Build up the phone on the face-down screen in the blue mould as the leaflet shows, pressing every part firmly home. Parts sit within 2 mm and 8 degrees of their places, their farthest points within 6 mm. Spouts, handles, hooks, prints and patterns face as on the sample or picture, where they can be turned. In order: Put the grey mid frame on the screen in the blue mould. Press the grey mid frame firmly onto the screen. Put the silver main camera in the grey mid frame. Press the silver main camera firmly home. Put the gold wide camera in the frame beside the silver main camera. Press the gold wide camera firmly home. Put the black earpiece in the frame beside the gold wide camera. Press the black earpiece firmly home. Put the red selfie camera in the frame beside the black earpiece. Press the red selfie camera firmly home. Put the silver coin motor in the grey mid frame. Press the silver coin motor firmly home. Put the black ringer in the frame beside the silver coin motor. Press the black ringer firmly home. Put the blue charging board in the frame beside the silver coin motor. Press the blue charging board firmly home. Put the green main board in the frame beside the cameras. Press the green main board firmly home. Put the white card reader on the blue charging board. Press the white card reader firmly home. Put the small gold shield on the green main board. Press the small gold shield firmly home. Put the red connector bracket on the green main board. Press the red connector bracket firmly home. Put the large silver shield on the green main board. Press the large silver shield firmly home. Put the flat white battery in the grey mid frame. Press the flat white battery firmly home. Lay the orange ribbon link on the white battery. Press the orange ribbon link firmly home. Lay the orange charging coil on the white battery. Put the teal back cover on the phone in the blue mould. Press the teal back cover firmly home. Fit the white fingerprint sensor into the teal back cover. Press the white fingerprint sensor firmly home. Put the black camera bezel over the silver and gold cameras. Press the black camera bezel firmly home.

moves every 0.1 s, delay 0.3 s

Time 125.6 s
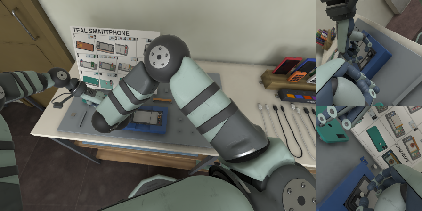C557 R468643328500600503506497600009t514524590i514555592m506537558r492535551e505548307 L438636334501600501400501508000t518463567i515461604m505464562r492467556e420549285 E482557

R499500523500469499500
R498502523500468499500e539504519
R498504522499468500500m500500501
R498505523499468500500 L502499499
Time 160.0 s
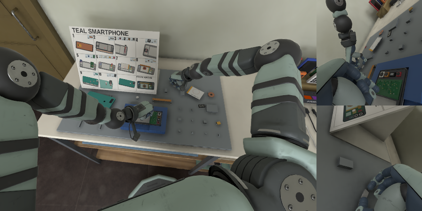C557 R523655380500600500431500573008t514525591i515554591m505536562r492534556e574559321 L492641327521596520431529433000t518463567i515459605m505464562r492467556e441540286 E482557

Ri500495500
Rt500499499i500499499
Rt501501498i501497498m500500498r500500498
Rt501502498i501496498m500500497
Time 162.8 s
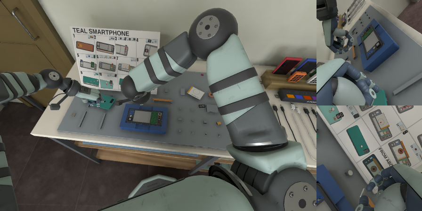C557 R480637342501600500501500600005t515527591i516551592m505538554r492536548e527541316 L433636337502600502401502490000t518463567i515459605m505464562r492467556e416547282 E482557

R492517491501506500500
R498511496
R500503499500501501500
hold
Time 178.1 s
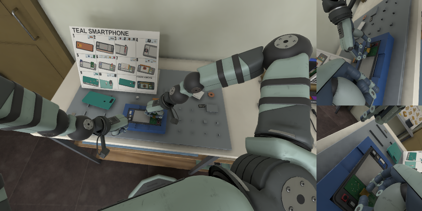C557 R496646327503600499402503519005t516527591i515551592m505537555r492536548e575555320 L466636306501600501429501430000t518463567i514460605m505464562r492467556e438522274 E482557

R500500501496486503500
hold
R500499499500499500500
R500500498
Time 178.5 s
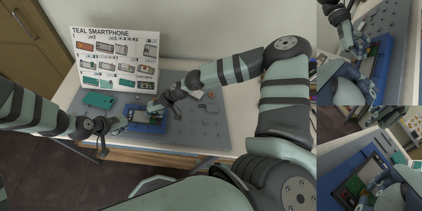C557 R496646327500600494400500504005t516527591i515551592m505537555r492536548e576556320 L466636306501600501429501430000t518463567i514460605m505464562r492467556e438522274 E482557

L500499498
R499501499
hold
R500500499
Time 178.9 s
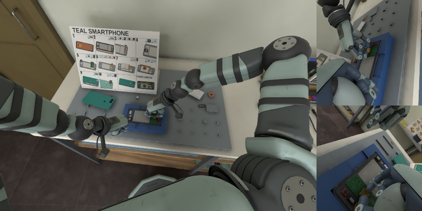C557 R496647327500600494400500501005t516527591i515551592m505537555r492536548e576557320 L466636306501600501429501430000t518463567i514460605m505464562r492467556e438522274 E482557

Rt500504498
hold
hold
hold
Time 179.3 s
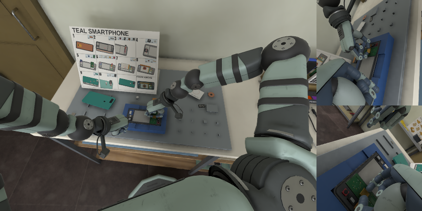C557 R496647327500600494400500502005t516527591i515551592m505537555r492536548e576557320 L466636306501600501429501430000t518463567i514460605m505464562r492467556e438522274 E482557

Rt500502499i501498499
Rt500500501i500499500
Rt500499500i500501500
hold
Rt500498500i500502500
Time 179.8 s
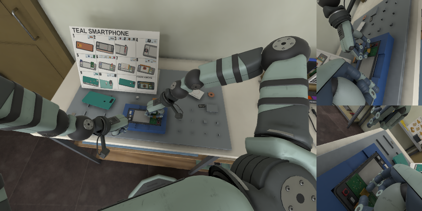C557 R496647327500600494400500502005t516526591i515551592m505537555r492536548e576557320 L466636306501600501429501430000t518463567i514460605m505464562r492467556e438522274 E482557

Rt500498500i500502500
Rt500499500i500502500m500500501r500500501
Rm500499504r500499504
Rt499501500m500500505r500498505
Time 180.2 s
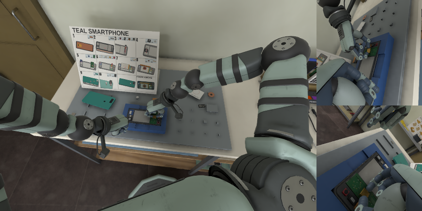C557 R496647327500600494400500502006t516526591i515551592m505537555r492536548e576557320 L466636306501600501429501430000t518463567i514460605m505464562r492467556e438522274 E482557

Rm500500505r500498505
Rm500500504
Ri500500499r500500502
hold
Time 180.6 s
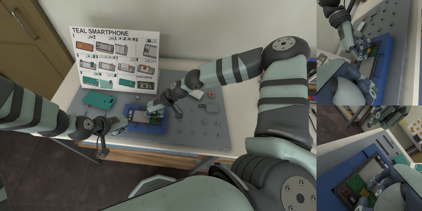C557 R496647327500600494400500502008t515525591i515554592m505537558r492535551e576557320 L466636306501600501429501430000t518463567i514460605m505464562r492467556e438522274 E482557

Rr500500501
hold
R499499498
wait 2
R500499499
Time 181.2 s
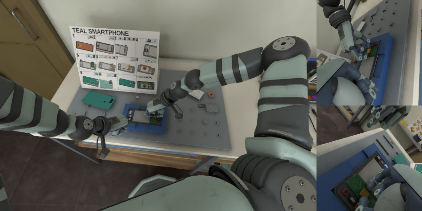C557 R496647327500600494400500502007t515525591i515554591m505537562r492534555e576557320 L466636306501600501429501430000t518463567i514460605m505464562r492467556e438522274 E482557

hold
R500498499
R500495499
R502492501500502500500 L501499500
R508491507500505500500 L506496503501500499500
R515493515500509499500t500501500i500499500 L512493508502500498500
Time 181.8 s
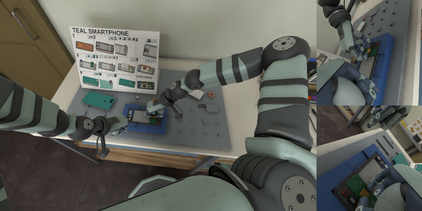C557 R496647327500600494400500502007t515525591i515554591m505537562r492534555e576557320 L466636306501600501429501430000t518463567i514460605m505464562r492467556e438522274 E482557

R523495524501515499500t500502499i500498499 L522494515504500496500
R530496530501519499500t500501500i500499500e523504489 L530498521506500494500
R533497533501522499500 L537502526508500492500
R533499533501523499500 L539505528509500492500
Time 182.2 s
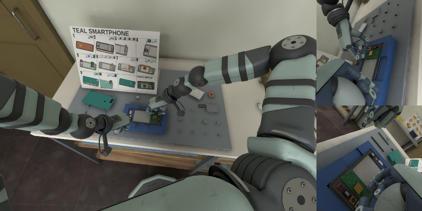C557 R499644331500600493400501509007t515525591i515553591m505537562r492534555e580555318 L469635308502600502429503430000t518463567i514460605m505464562r492467556e440522274 E482557

R531500532501524498500 L537509526508500492500e505527520
R529499531501524498500 L531512521507500493500e495530520
R528499530501524499500 L520513515505500495500e493528517
R528500529501524499500 L511513508503500497500
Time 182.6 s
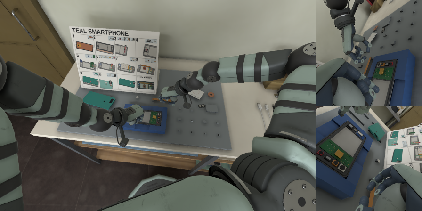C557 R512643345500600495408502539005t515526591i515553591m505537562r492534555e589556313 L484635319513598512430518431000t518463567i514460605m505464562r492467556e443528280 E482557

R528501528501524499500 L505508502502500499500
R528501528501524499500
R528501528501524498500
R527502529501524498500
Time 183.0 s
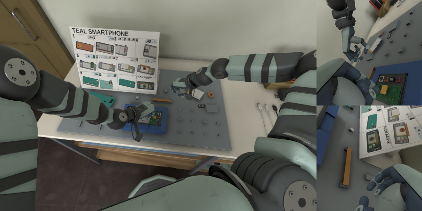C557 R525643359500600496428503569005t515526591i515553591m505537562r492534555e593557310 L495641326520596519432528432000t518463567i514460605m505464562r492467556e443539286 E482557

R527502529501524499500e493504506
R528503529502524499500e492506507
R529503530502524499500e489506509
R530503530501524499500
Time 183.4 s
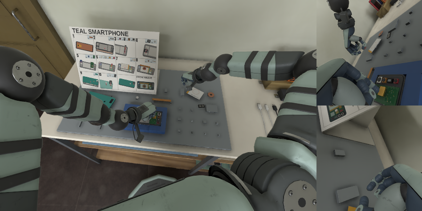C557 R536644370500600497454503588005t515526591i515553591m505537562r492534555e592558311 L495642326520596520432528432000t518463567i514460605m505464562r492467556e442540287 E482557

R531505532501524500500
R531506533502523500500
R530508531501521499500
R528509528501519499500
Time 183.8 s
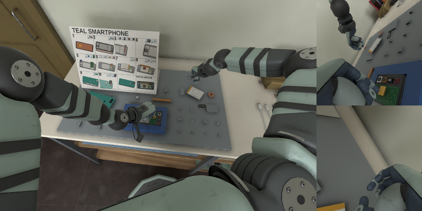C557 R550646385501600498493502600005t515526591i515553591m505537562r492534555e589560314 L495641326520596520432528432000t518463567i514460605m505464562r492467556e443539287 E482557

R520511520501514499500
R512511511501509500500
R506506504501505500500
hold
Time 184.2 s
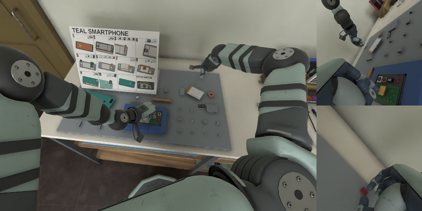C557 R563650399500600499525501597005t515526591i515553591m505537562r492534555e580564319 L495641326520596520432528432000t518463567i514460605m505464562r492467556e443539286 E482557

hold
hold
R499499499
hold
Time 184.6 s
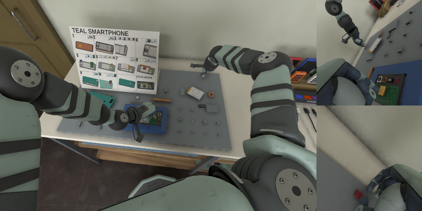C557 R567653402500600500533500594005t515526591i515553591m505537562r492534555e576568321 L495641326520596520432528432000t518463567i514460605m505464562r492467556e443539286 E482557

L500501499
L500504499
L500507499
L499508499
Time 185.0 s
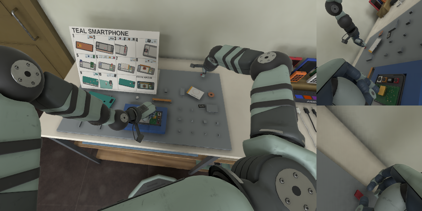C557 R567653403500600500533500594005t515526591i515553591m505537562r492534555e576568321 L495641326520596520432528432000t518463567i514460605m505464562r492467556e443539286 E482557

L499508499
L499510498500500500500
L499511498i500499500
L498514498
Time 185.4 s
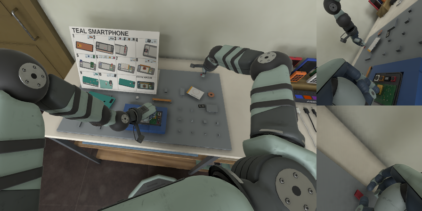C557 R567653403500600500533500594005t515526591i515553591m505537562r492534555e576568322 L495644327521596520432529432000t518463567i515461604m505464562r492467556e443542288 E482557

R499501500 L498516497
R497503501 L498517497i499497501
R496504501 L498518497i499496502
hold
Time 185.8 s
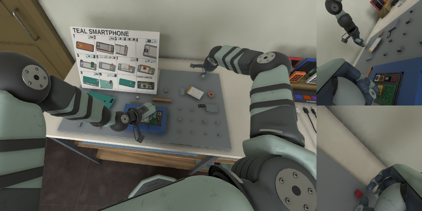C557 R567653403500600500533500594005t515526591i515553591m505537562r492534555e576569323 L496644328522595522433531432000t518463567i515461604m505464562r492467556e442543289 E482557

R499500501 Li499497501
Li499497501
Li500498501
hold
